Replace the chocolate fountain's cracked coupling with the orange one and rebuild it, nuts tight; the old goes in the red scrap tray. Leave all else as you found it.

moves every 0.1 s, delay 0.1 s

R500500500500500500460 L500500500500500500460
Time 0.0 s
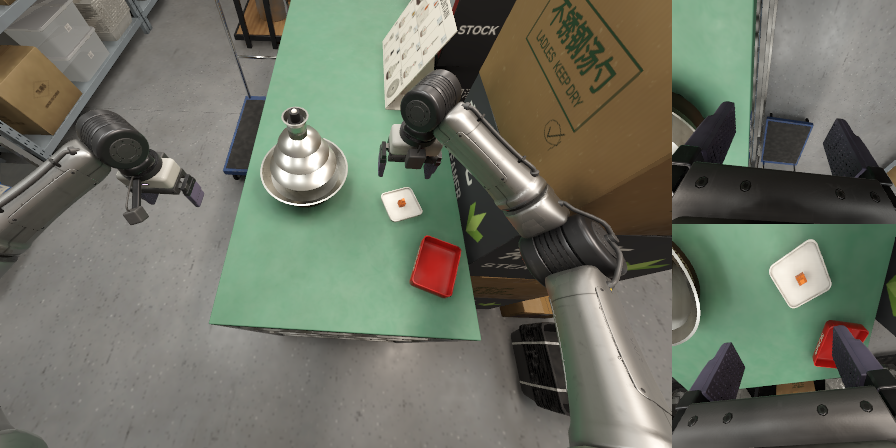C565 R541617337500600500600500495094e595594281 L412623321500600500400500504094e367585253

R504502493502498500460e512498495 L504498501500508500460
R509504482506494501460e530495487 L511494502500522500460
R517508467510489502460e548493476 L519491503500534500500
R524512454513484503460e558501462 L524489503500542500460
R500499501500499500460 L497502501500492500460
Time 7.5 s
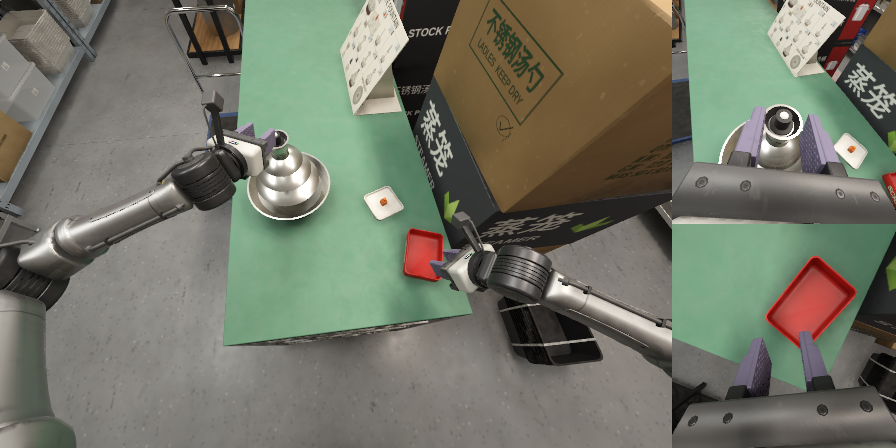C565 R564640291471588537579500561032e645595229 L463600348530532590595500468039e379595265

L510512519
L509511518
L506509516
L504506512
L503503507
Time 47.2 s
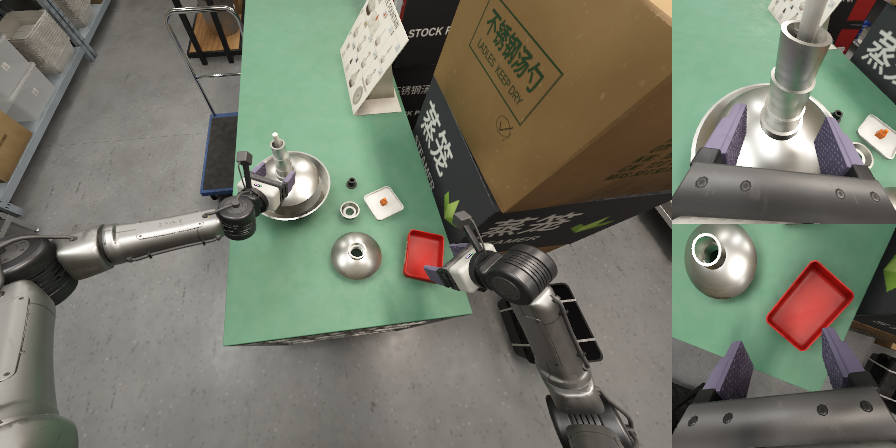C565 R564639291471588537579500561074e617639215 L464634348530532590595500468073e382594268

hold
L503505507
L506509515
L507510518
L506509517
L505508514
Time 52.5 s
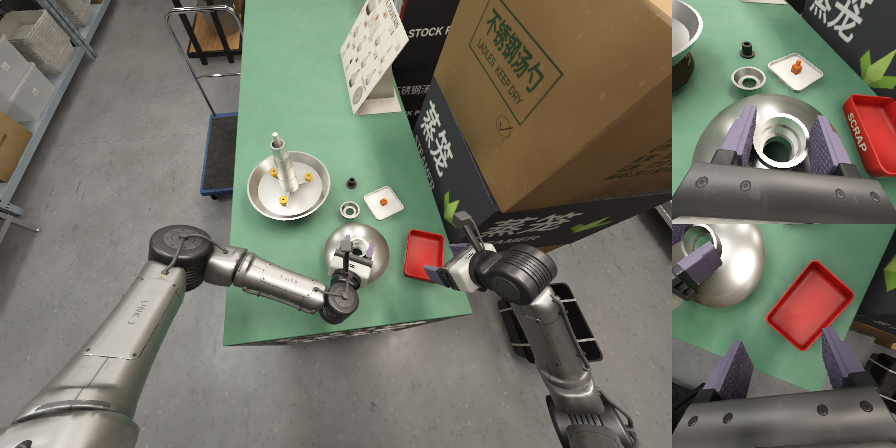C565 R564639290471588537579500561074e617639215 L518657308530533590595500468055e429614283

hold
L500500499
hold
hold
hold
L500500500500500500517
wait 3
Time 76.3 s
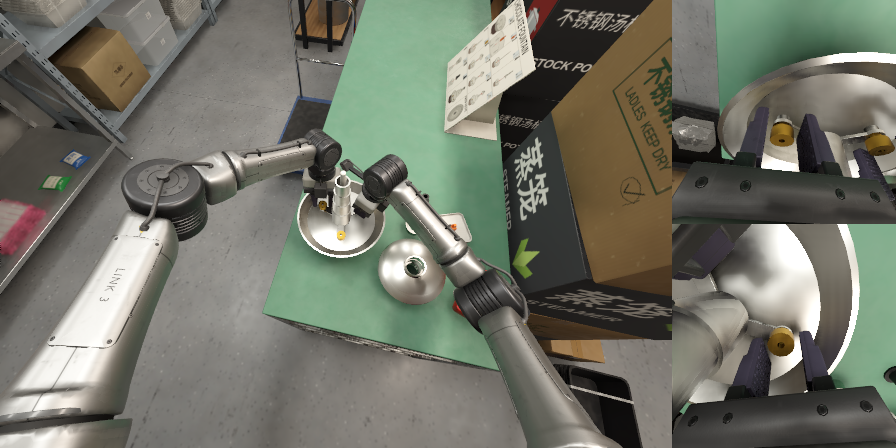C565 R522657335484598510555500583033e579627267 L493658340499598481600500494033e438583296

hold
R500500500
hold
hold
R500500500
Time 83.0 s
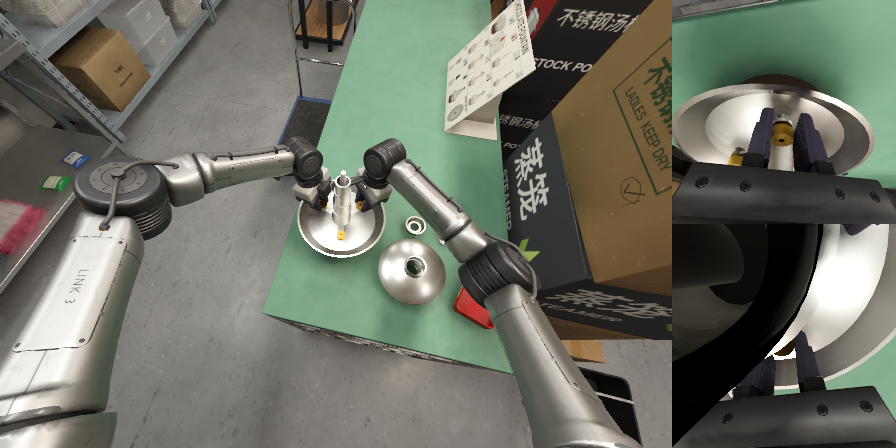C565 R522657338484598488441500581023e578615276 L490657338517598492541500591024e425580294

R496500503500448500500 L500500495500448500500e490490499
R495500502500451500500 L500500495500451499500e493490500
R496500501500455500500 L501500496500454499500e496491500
R497500500500466500500 L501500497500466500500e501494501
R498500500500483500500 L501500499500483500500
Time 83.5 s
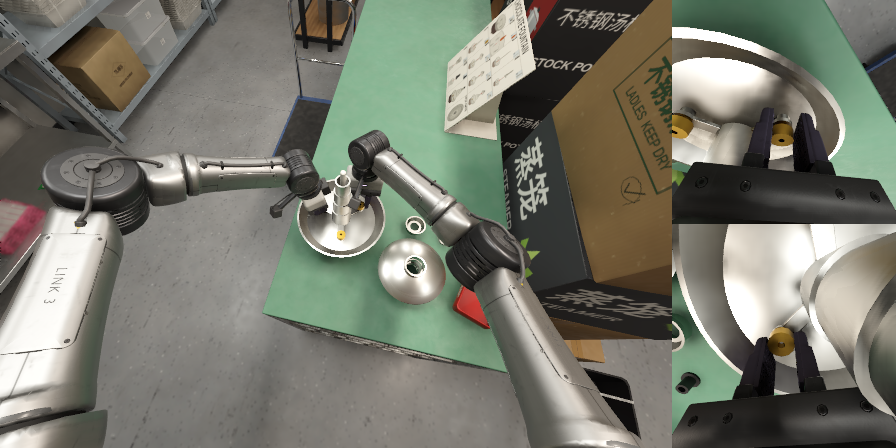C565 R520657339499598481400500505023e569606283 L490657336517598509455500589024e420575294

L500500500
R500500500
hold
R500500500500501500510 L500500500500500500510
L500500500500500500509
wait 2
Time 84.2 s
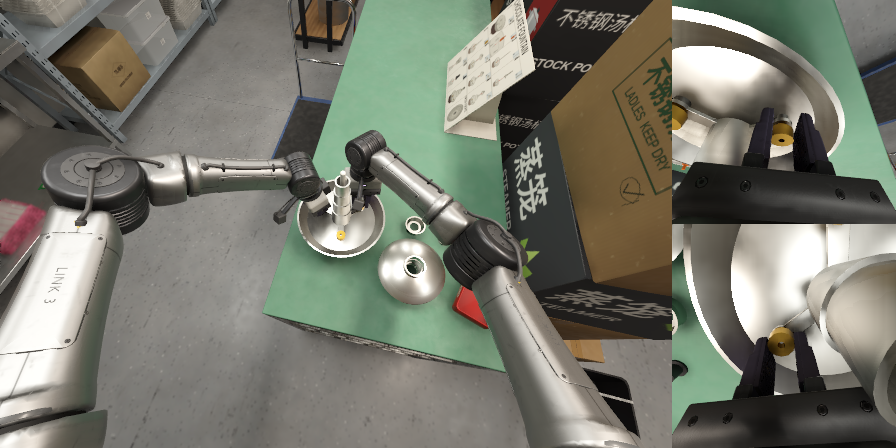C565 R519658339500598481400500497024e568606283 L490658335516598510447500585024e420575294

hold
hold
R501500500500505500500 L500500501500506500500
R502500500500516500500 L499500502500516500500
R503500499500529500500 L499500503500529500500
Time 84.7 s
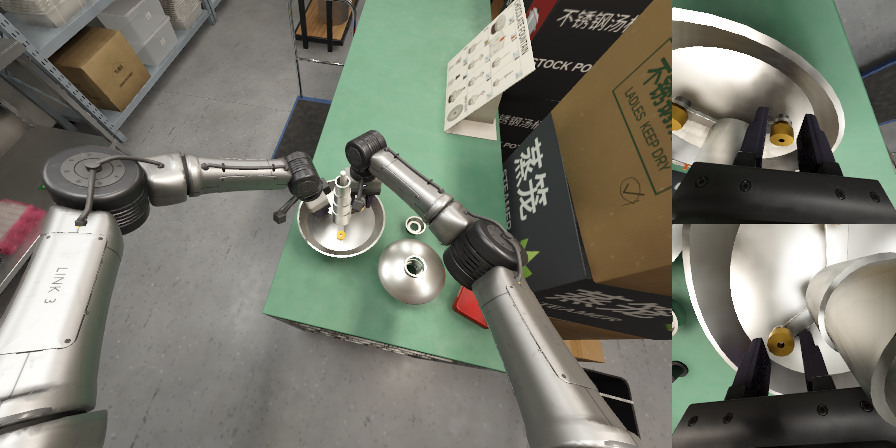C565 R519658339500598481400500500033e568606283 L490657336516598510450500587033e420575294

R504500499500541500500 L499500503500541500500
R504500498500549500500 L500500504500549500500e505508500
R504500497500553500500 L501500505500553500500e512508502
R503500496500554500500 L502500505500555500500e517508503
R503500495500556500500 L503500504500557500500e520509503
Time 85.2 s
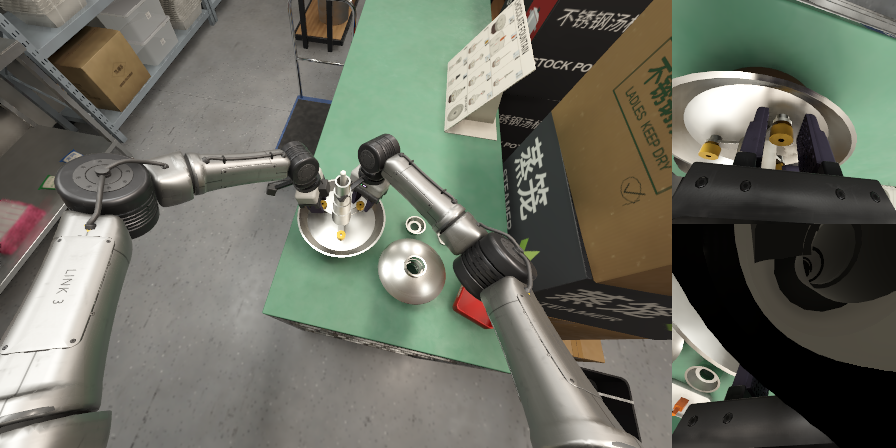C565 R521657339487598486427500568033e575612279 L490657338518598496522500597033e422579294

R502501495500558500500 L504501504500559500500e523508502
R501501494500558500500 L505500503500558500500e526506503
R500500495500556500500 L504500502500555500500e524503502
R499500496500550501500e496520485 L504500501500550500500e521502502
R498500497500539501500 L503500501500540500500e515501500
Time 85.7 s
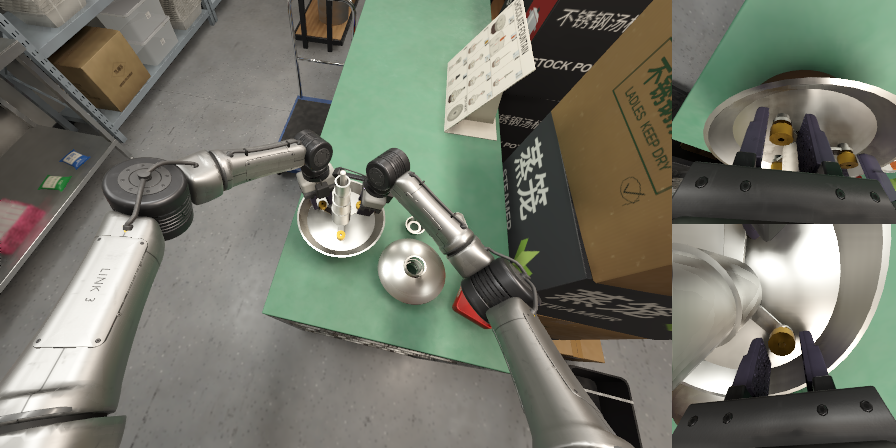C565 R522657336482598505521499598033e581623270 L492657339506598481595500531033e434582296

R498501498499522500500 L502500501501522500500
hold
hold
hold
R500500499500499500467 L500500500500500500467
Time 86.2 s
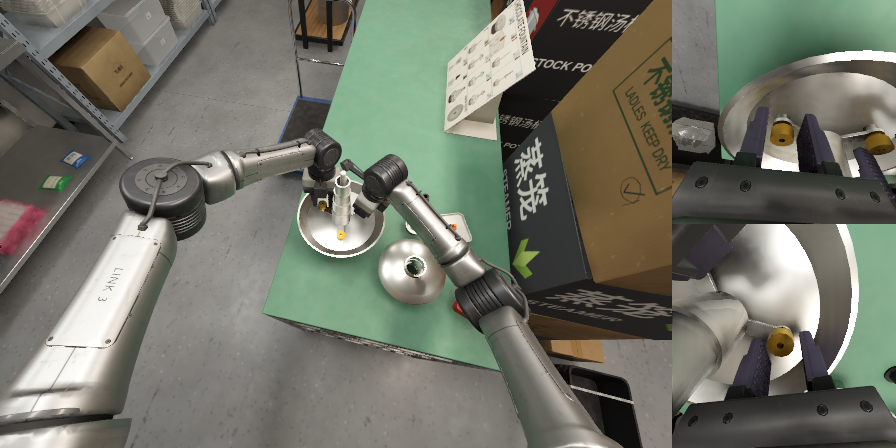C565 R522657335484598510555500583033e579627267 L493657340499598481600500494033e438583296

L500500500
L500500500
hold
hold
hold
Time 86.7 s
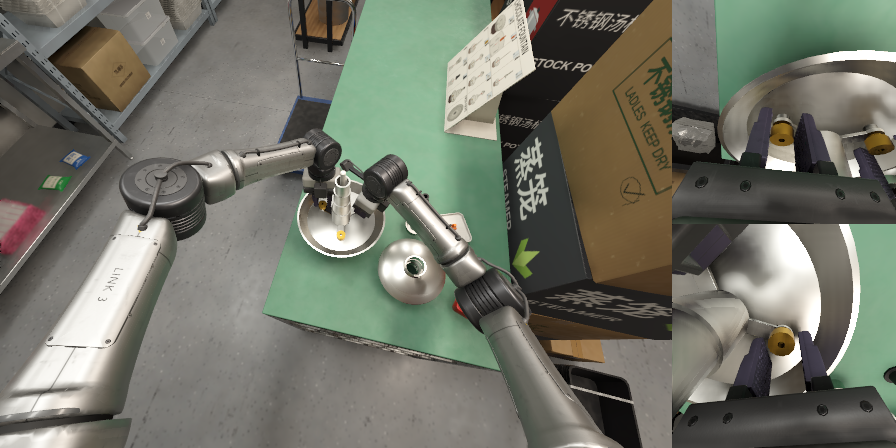C565 R522657335484598510555500584027e579627267 L493657340499598481600500494024e438583296

hold
hold
R500500500500497500500 L499500500500496500500
R500500501500487500500 L498500500500487500500
R501500502500475500500 L497500500500475500500
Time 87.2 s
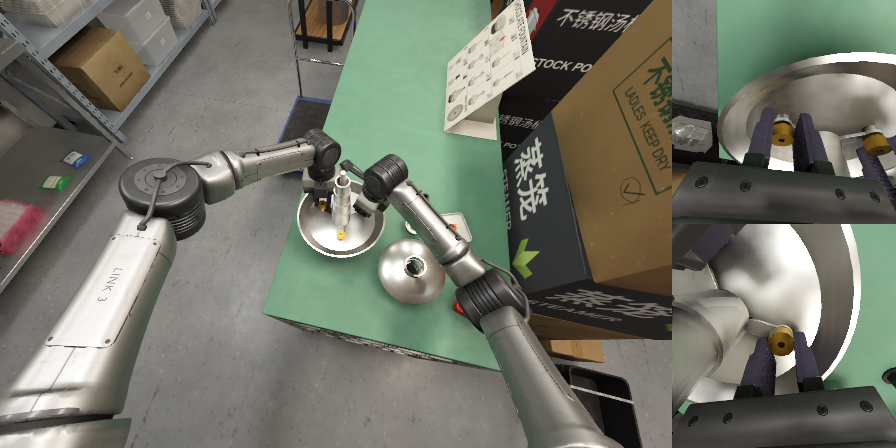C565 R522657335484598510552500586022e579627267 L493657340500598481600500498023e438583296

R501500504500461500500 L496500499500461500500e484497499
R500500505500451500500 L495500498500450500500e479495499
R499500505500445500500 L495500497500444500500e476495498
R498500505500443500500 L496500496500443500500e477494498
R497500505500443500500 L497500495500444500500e478492497
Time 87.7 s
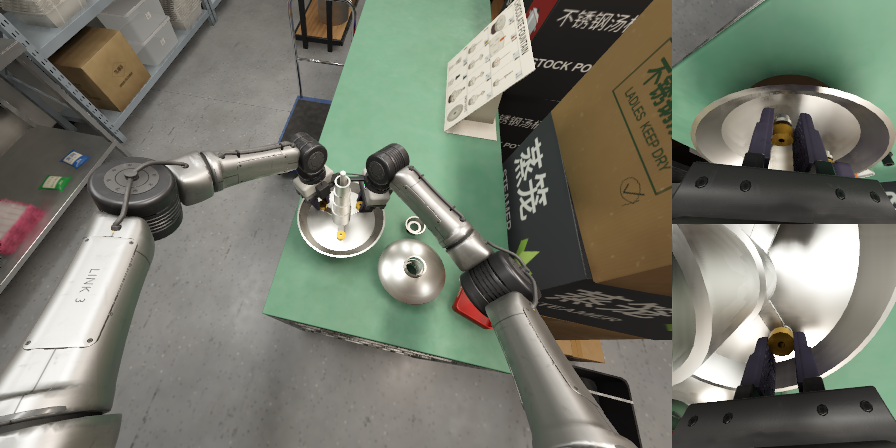C565 R522658337482598495473500596022e580619273 L491657339513598487569500572023e429582295

R496500504500445500500 L498500495499445500500e483492498
R496500503501447500500 L499500495499446499500e486491498
R495500502501448500500 L500500495500448499500e492490500
R495500501500452500500 L501500495500452500500e495490500
R496500501500457500500 L501500496500457500500e499492501
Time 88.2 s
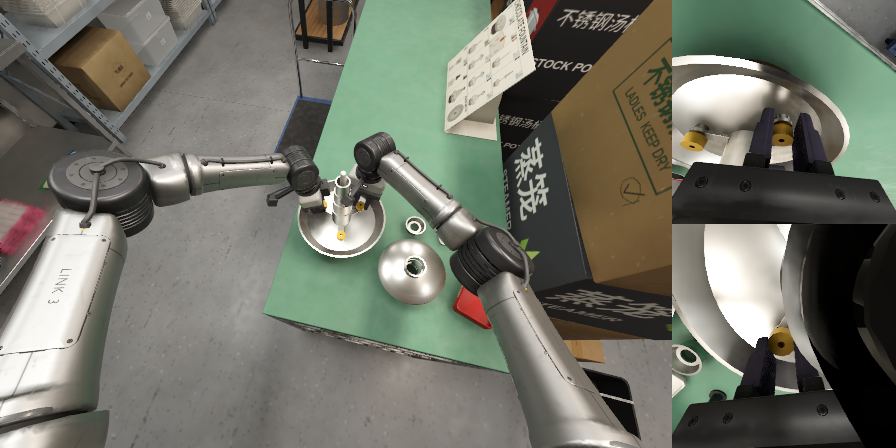C565 R520657339494598482405500530022e572609281 L490657336518598504479500598022e420577294

R497500500500471500500 L501500498500471500500
hold
L500500500
hold
R500500500500500500511 L500500500500500500511
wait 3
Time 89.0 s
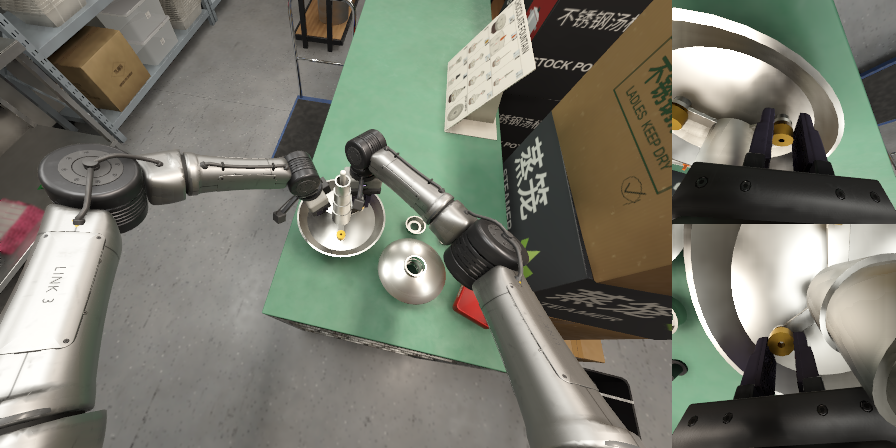C565 R519657340501598481400500497022e568605283 L490657335516598510448500585022e420574294

hold
hold
R500500500500501500500
R501500500500509500500 L500500501500508500500
R502500500500520500500 L499500502500520500500
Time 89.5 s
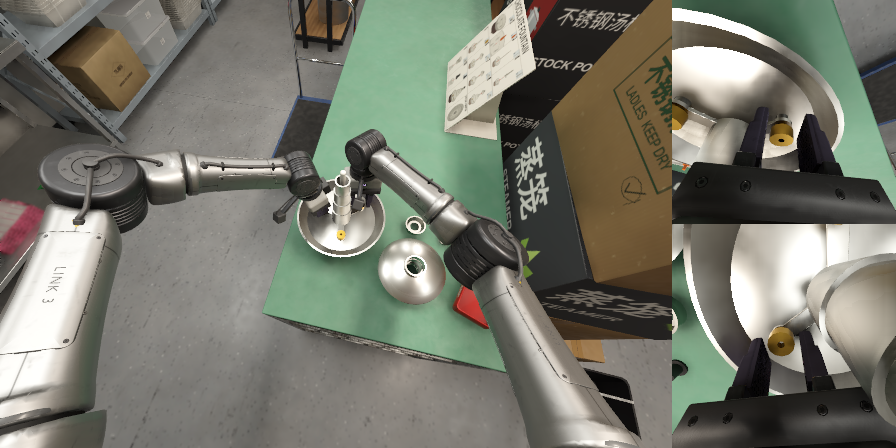C565 R519657339500598481400500498033e568605283 L490657335516598510448500585033e420574294

R503500499500533500500 L499500503500533500500
R504500498500544500500 L500500504500544500500e504507500
R505501497500550500500 L500500505500551500500e508507501
R505500497500553500500 L501501505500554500500e513510502
R503500496500555500500 L502500505500555500500e516511502
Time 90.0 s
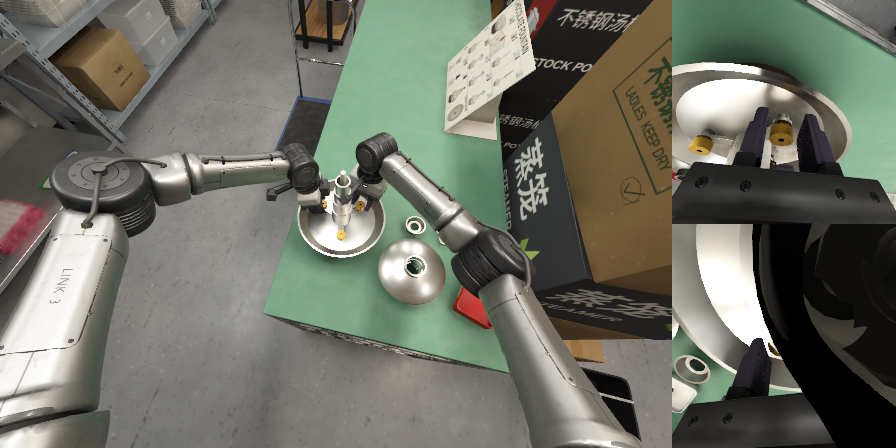C565 R521657339489598485418500557033e574611280 L490657337519598498508500600033e421578294

R502500495500557500500 L503500504500557500500e521509503
R501501495500558500500 L504500503500559500500e524507503
R501501494500558500500 L505500503500558500500e526505503
R500500495500554501500 L505500502500554500500e524503502
R499500496500548501500 L504500501500548500500e520502501
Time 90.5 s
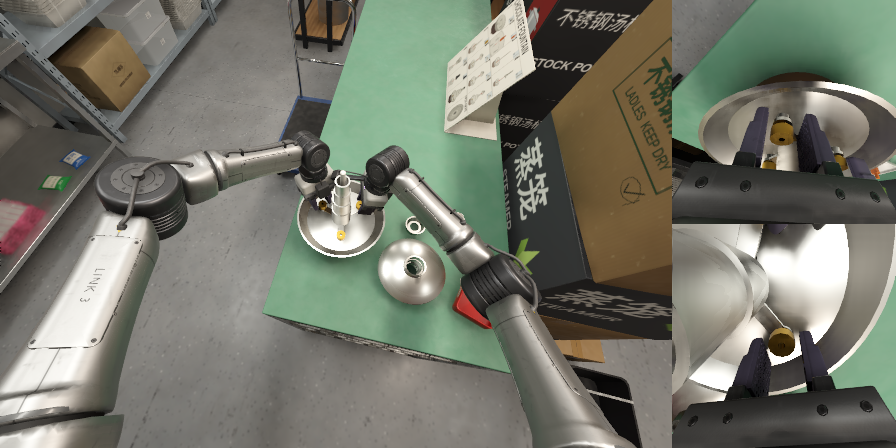C565 R522657336481598502508499600033e581621271 L491657339508598483590500543033e432582295

R498500497499534500500 L503500501500534500500e515500501
R498501499499516500500 L501500501500516500500
R500500500500504500500
hold
hold
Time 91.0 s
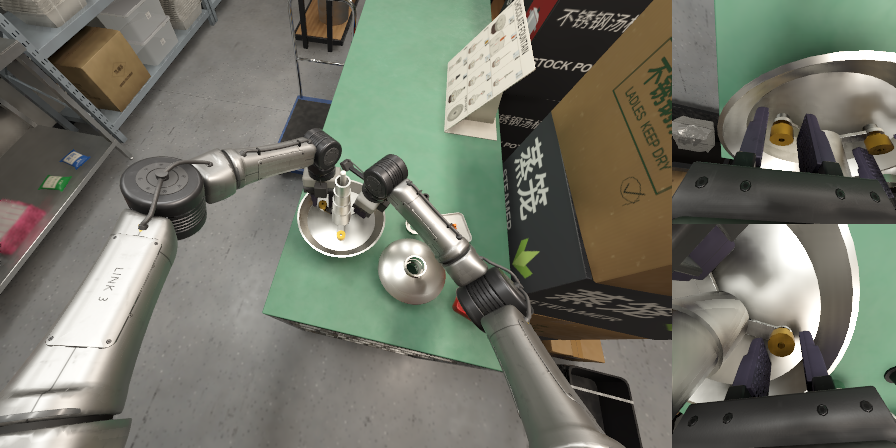C565 R522657335484598511555500583033e580626268 L493657340499598480600500494033e438582296

R500500500500500500467 L500501500500500500467
hold
hold
hold
hold
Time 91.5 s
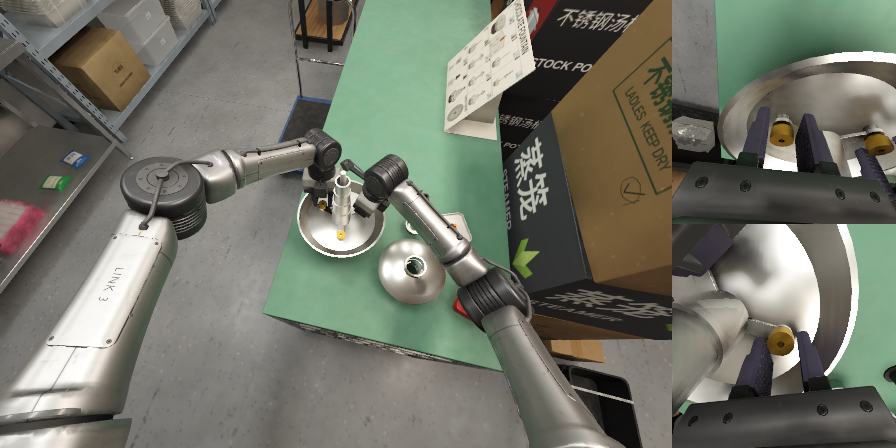C565 R522657335484598511555500583025e580626268 L493657340499598481600500494025e438582296

hold
R500500501500494500500 L499500500500494500500
R500500502500483500500 L498500500500484500500
R501500503500470500500 L497500499500470500500
R501500504500458500500 L496500499500457500500e482498499
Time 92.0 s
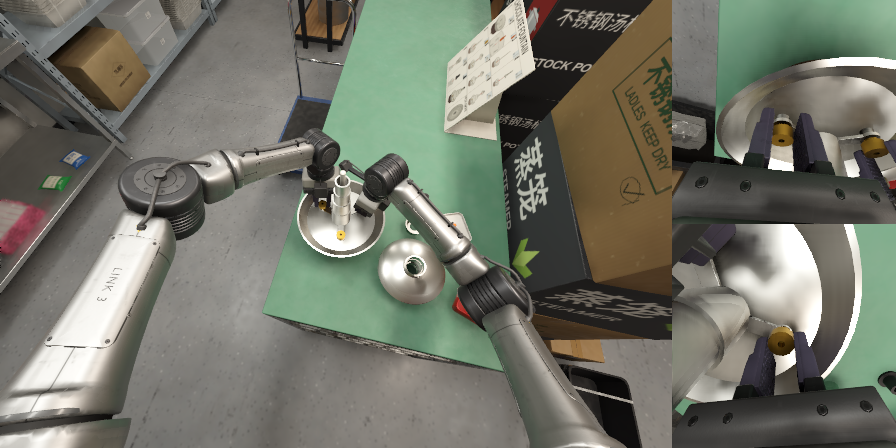C565 R522657335483598509546500589023e580625268 L492657340501598481600500505023e437583296

R500500505500448500500 L495500498500448500500e478495499
R499500505500443500500 L496500496500444500500e475494498
R498500505500443500500 L496500496500443500500e475493497
R497500504501444500500 L497500495500444500500e480492498
R496500504501446500500 L498500495500446500500e485491499
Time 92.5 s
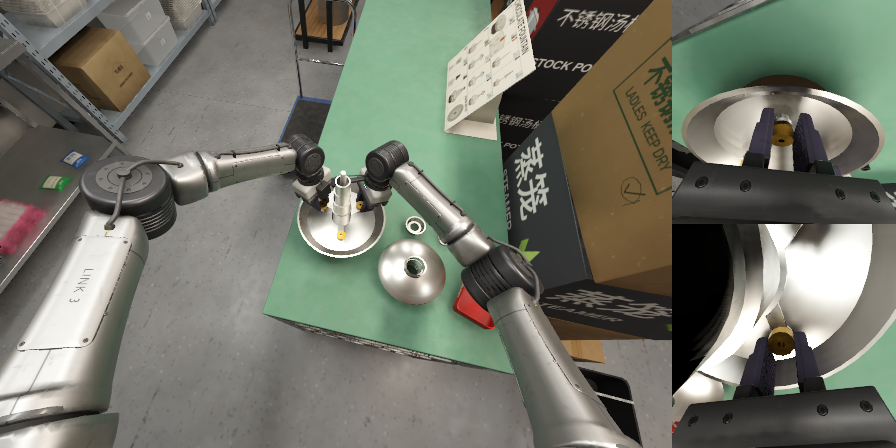C565 R522657338482598491457500590023e579615276 L490657338516598489556500583023e425580295

R495500503500447500500 L499500495500447500500
R495500502500449500500 L500500495500449500500
R496500501501453500500 L501500495499453500500
R496500501501461500500 L501500496499460500500e501491501
R498500500500477500500 L501500498499476500500
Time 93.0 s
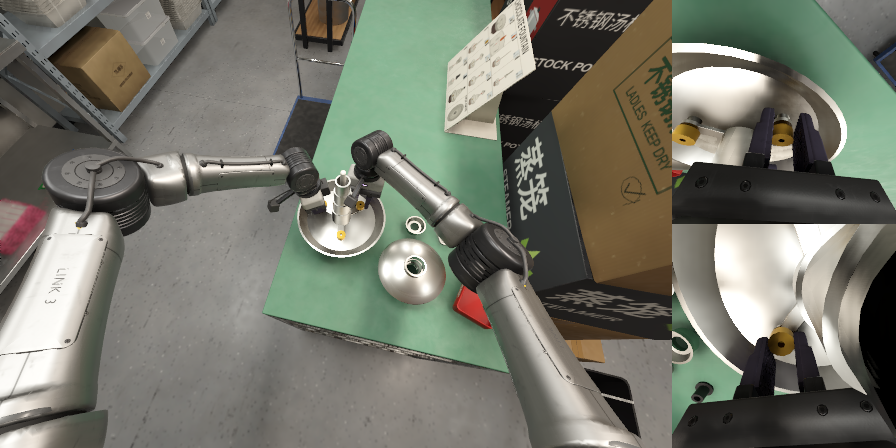C565 R520657339496598481402500518023e570607282 L490657336518598507466499594023e420576294

R499500500500492500500 L500500499
hold
hold
R500500500500500500510 L500500500500500500510
hold
hold
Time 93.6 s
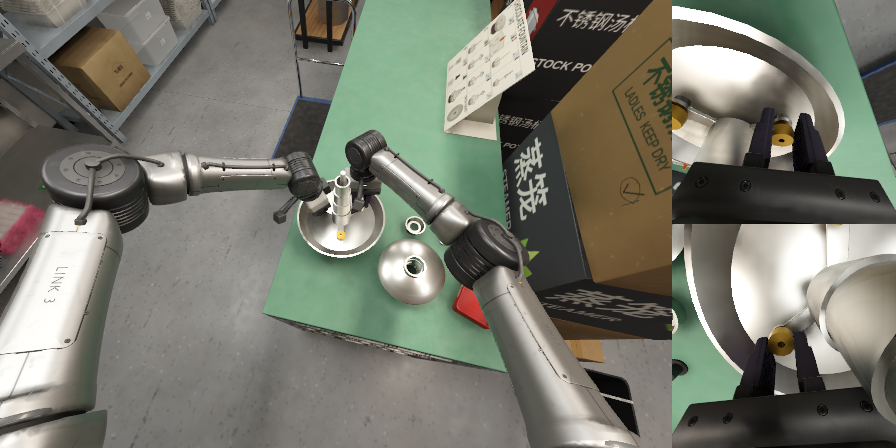C565 R519657339500598481400500497023e568605283 L490657335516598510448500585023e420574294

hold
hold
hold
R500500500500502500500 L500500500500502500500
R501501500500512500500 L499500501500512500500
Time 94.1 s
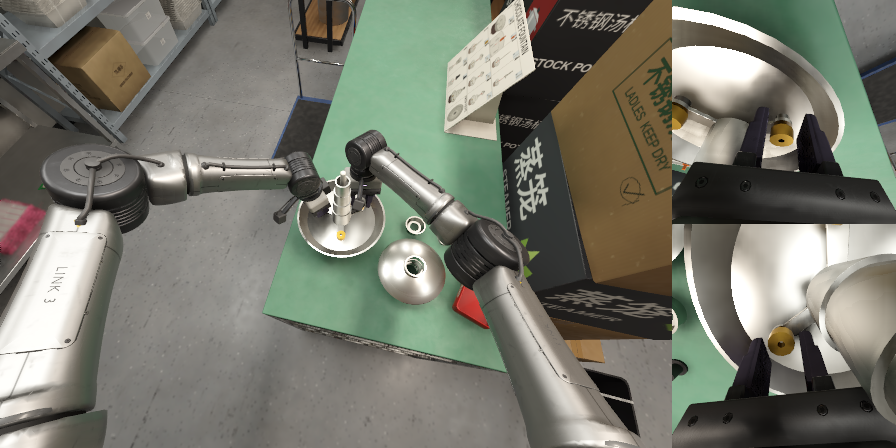C565 R519657340500598481400500497033e568605283 L490657335516598510448500585033e420574294

R503501499500524500500 L499500502500524500500
R504500499500537500500 L499500503500537500500
R504499498500546500500 L500500504500546500500e504507500
R504500497500551500500 L500500505500551500500e510508502
R504500497500553500500 L502500505500554500500e514509502
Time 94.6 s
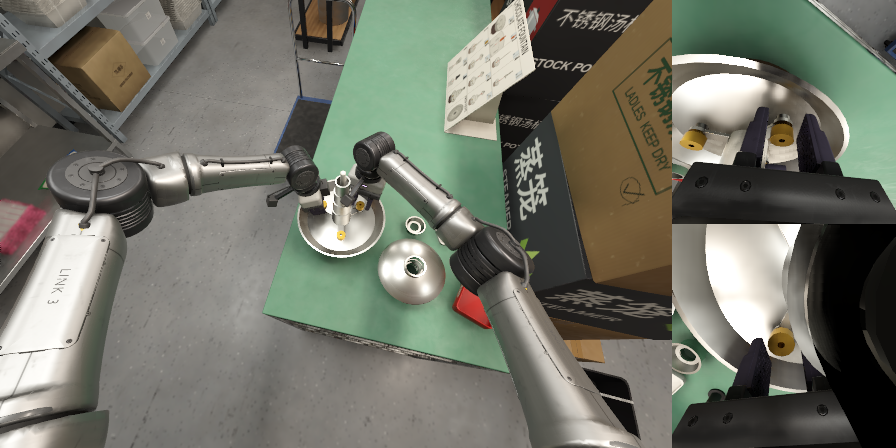C565 R521657339491598483411500546033e573609281 L490657337519598501495500600033e420577294

R503501496500556500500 L503500505500556500500e518510502
R502501495500558500500 L504500504500559500500e523509503
R501501494499558501500 L504500503500559500500e523506502
R500500494499557501500 L504500503500557500500e524504502
R500500495500552500500 L504500502500552500500e523503502
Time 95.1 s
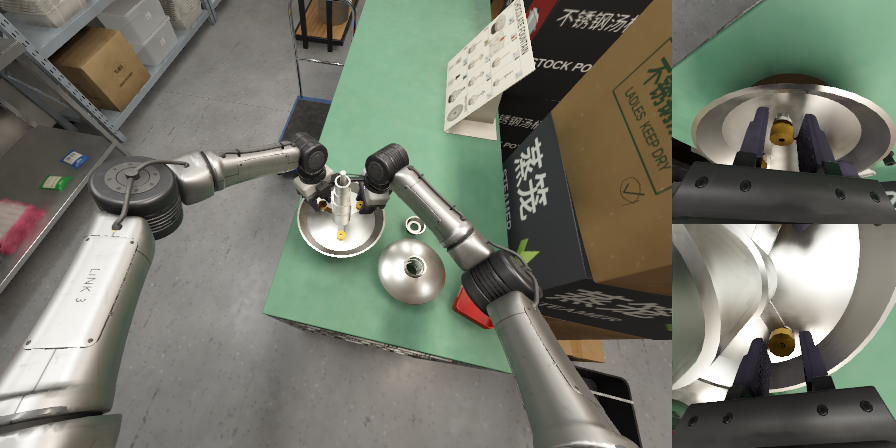C565 R522657337481598499493500600033e581619273 L491657339510598484583500556033e430581295

R499500496500545500500 L504500501500545500500e519501501
R498500498500529500500 L503500500500529500500
R499500499500512500500 L501501500500512500500
L500500501
hold
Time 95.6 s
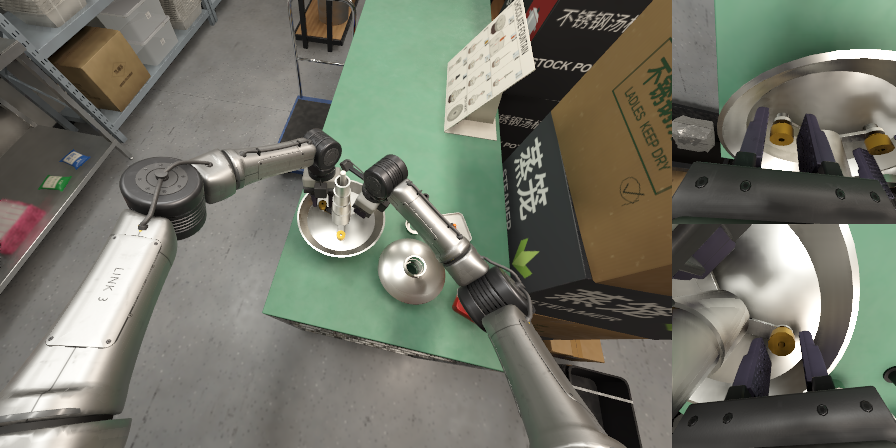C565 R522657335484598511555500584033e580626268 L493657340499598480600500494033e438582296

hold
hold
R500500500500500500467 L500500500500500500467
hold
hold
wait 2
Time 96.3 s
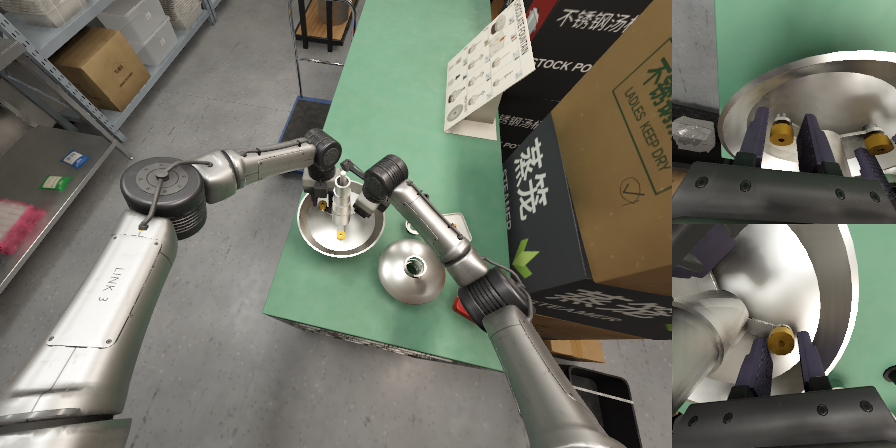C565 R522657335484598511555500584025e580626268 L493657340499598481600500494030e438582296

hold
R500500501500496500500 L499500500500496500500
R500500502500486500500 L498500500500486500500
R500500503500473500500 L497500499500473500500
R500500504500460500500 L496500499500459500500e482497499
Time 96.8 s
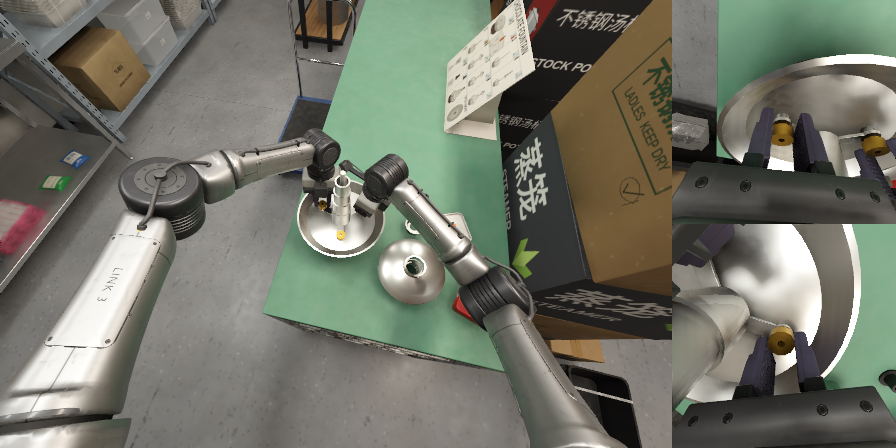C565 R522657335483598509547500588024e581625268 L492657340501598481600500503024e437583296

R500500505500450500500 L496500498500450500500e479495499
R499501505500444500500 L496500497500444500500e476494498
R498501505500442500500 L496500496500442500500e475493497
R496500505500443500500 L497500495500444501500e477492496
R496500504500445500500 L498500495500446501500e482491497
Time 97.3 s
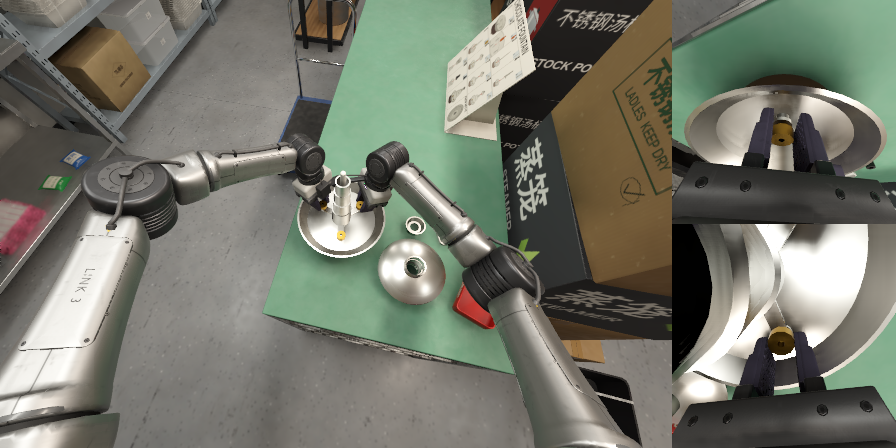C565 R522657338482598492461500592024e579616276 L490657339516598489559500580024e426580295

R495500503501447500500 L499500495500447500500e486489498
R495500502501449500500 L500500495500448500500e493487500
R495501501500452500500 L501500495500452500500
R496500500500458500500 L501500496500458500500
R497500500500474500500 L501500497500473500500
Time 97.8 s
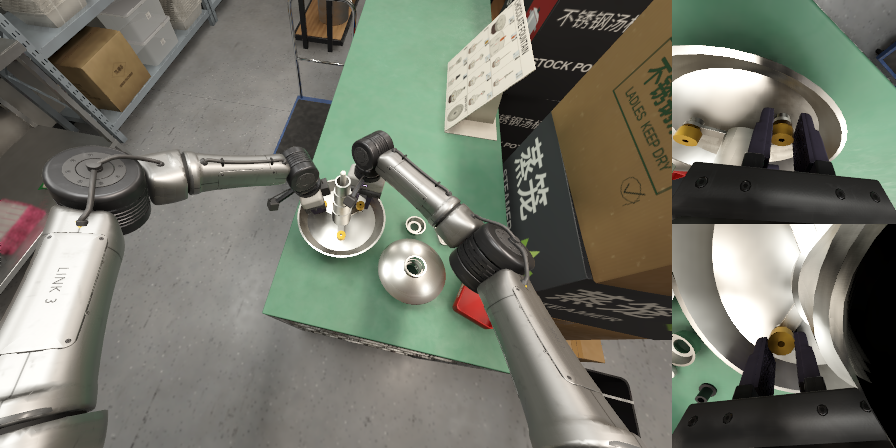C565 R520657339496598481402500521024e570606282 L490657336518598506469500595024e420575294

R499500500500489500500
hold
hold
R500500499500501500510 L500500500500500500510
hold
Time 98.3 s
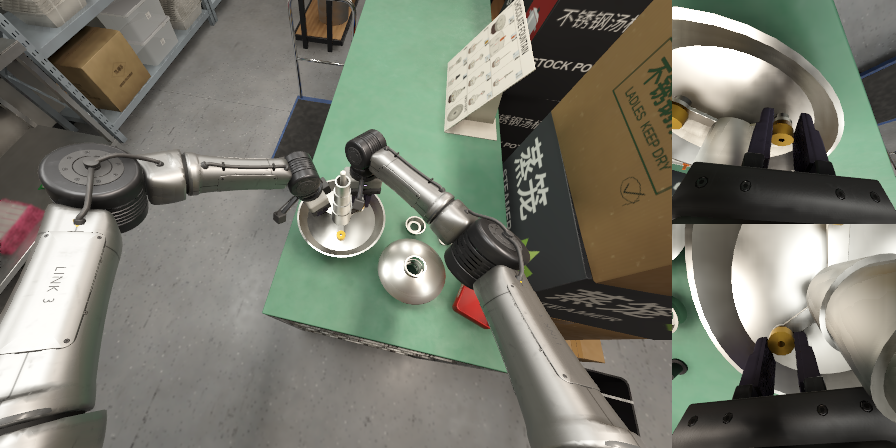C565 R519657340500598481400500497024e568605283 L490657335516598510448500585024e420574294

R500500499500500500500
hold
R500501500
hold
R500500500500501500500 L500500500500501500500
R501500500500510500500 L499500501500510500500
